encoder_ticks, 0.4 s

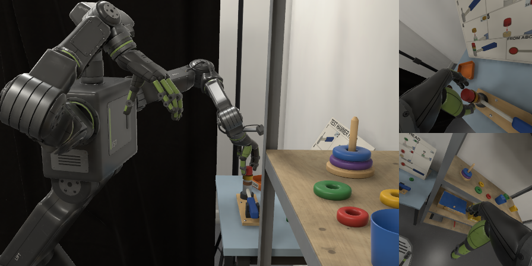R joints 133 63 -66 133 -67 109 -105, 270 -221 424, 0 0 -100, 100 -1 0, 96, tips 15 -12 123, 21 106 124, 4 106 125, -13 107 122, -28 104 102. L joints 110 56 -126 120 -118 93 -46, 428 335 118, 0 0 -100, -38 -93 0, 46, tips 16 -16 124, 23 -78 126, 6 -77 125, -10 -40 66, -21 -40 59. Torso joints 411. Base. Camera 591 -1173 636, -21 94 -25, 98 22 1
3558,2769,1295,3564,1281,3288,851,96,15,-12,123,21,106,124,4,106,125,-13,107,122,-28,104,102,3296,2684,620,3417,706,3104,1521,46,16,-16,124,23,-78,126,6,-77,125,-10,-40,66,-21,-40,59,411,0,0,2048

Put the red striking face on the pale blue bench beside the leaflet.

3557,2769,1295,3563,1280,3289,850,96,15,-12,123,21,106,124,4,106,125,-13,107,122,-28,104,102,3277,2808,648,3492,556,2987,1245,46,16,-16,125,23,-78,126,6,-77,125,-10,-40,65,-21,-40,59,411,0,0,2048
